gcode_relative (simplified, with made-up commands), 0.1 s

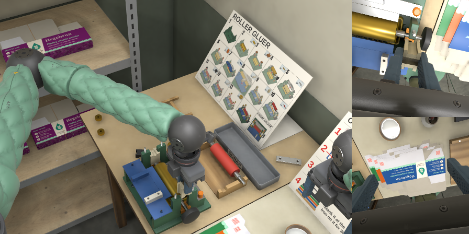R 752 2 303, 0 0 -100, 0 -100 0, 110. L 575 297 157, 0 0 -100, 0 -100 0, 24. Base. Camera 226 -247 1103, 35 59 -73, 87 -49 1

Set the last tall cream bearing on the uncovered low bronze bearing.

T2 G91 G1 X0.2 Y0.1 Z-5.0 A0.0 B0.0 C0.0 S0.0
